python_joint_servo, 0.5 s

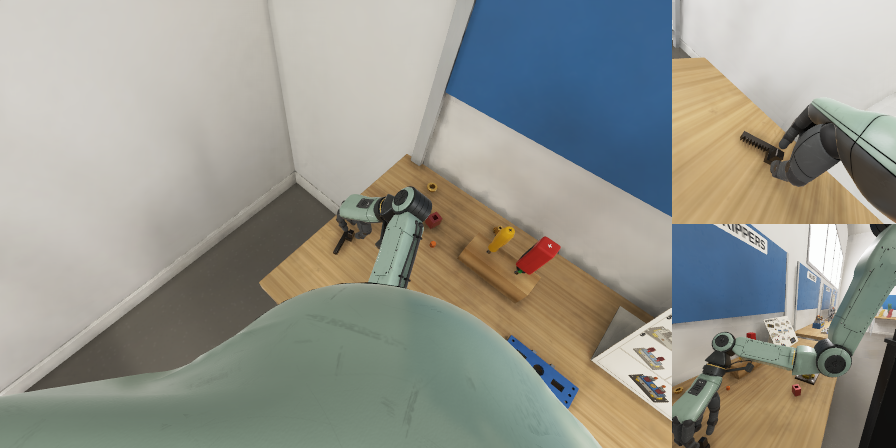R joints 7 12 88 40 -89 -74, 567 83 45, 2 6 -100, 34 94 7, 13, tips 20 32 148, 21 76 150, 8 53 89, -13 49 79. Torso joints 773. Base. Camera 95 16 887, 49 12 -86, 24 -97 0
arm.servo_j([0.116, 0.202, 1.535, 0.691, -1.545, -1.284])
arm.gripper.move(0.013)
arm.move_thumb(0.020, 0.032, 0.148)
arm.move_index(0.021, 0.076, 0.150)
arm.move_middle(0.008, 0.053, 0.089)
arm.move_ring(-0.013, 0.049, 0.079)
torso.move(0.773)
base.move(0.000, 0.000, 0.000)

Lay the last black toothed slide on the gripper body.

arm.servo_j([0.116, 0.200, 1.514, 0.692, -1.525, -1.300])
arm.gripper.move(0.002)
arm.move_thumb(0.020, 0.039, 0.148)
arm.move_index(0.022, 0.068, 0.150)
